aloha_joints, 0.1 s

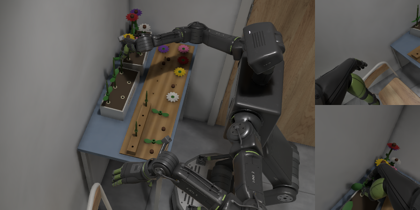R joints 71 31 -65 86 28 -99 118, 639 -217 963, 40 16 -90, 37 -93 0, 5, tips 16 32 124, 15 60 125, 7 44 67, -10 42 60, -21 40 55. L joints 54 104 -38 116 94 -66 19, 382 448 1071, 0 0 -100, -100 0 0, 96, tips 15 12 123, 21 -106 124, 4 -106 125, -13 -107 122, -28 -104 102. Torso joints 396. Base. Camera 221 992 2254, 11 -60 -80, -97 -25 5
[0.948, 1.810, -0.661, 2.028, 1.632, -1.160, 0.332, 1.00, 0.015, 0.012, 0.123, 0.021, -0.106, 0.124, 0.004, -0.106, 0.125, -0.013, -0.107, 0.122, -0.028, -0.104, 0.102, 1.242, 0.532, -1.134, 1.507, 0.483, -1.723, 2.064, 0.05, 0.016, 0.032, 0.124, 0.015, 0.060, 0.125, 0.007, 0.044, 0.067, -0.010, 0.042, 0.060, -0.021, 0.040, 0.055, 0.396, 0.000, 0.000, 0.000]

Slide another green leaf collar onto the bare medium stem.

[0.948, 1.810, -0.662, 2.028, 1.632, -1.160, 0.332, 1.00, 0.015, 0.012, 0.123, 0.021, -0.106, 0.124, 0.004, -0.106, 0.125, -0.013, -0.107, 0.122, -0.028, -0.104, 0.102, 1.190, 0.550, -1.146, 1.516, 0.453, -1.650, 2.059, 0.00, 0.016, 0.036, 0.123, 0.016, 0.056, 0.124, 0.007, 0.044, 0.067, -0.010, 0.042, 0.060, -0.021, 0.040, 0.055, 0.396, 0.000, 0.000, 0.000]
